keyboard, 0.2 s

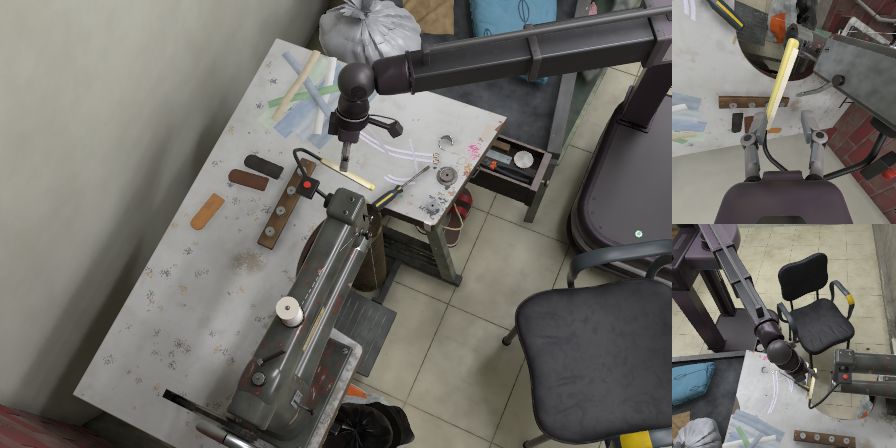R -112 1444 695, -19 90 -39, -6 -41 -91, 38. Camera 2449, -8 93 36, 100 9 0

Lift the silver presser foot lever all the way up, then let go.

> a15 s23 k2 e6 l3
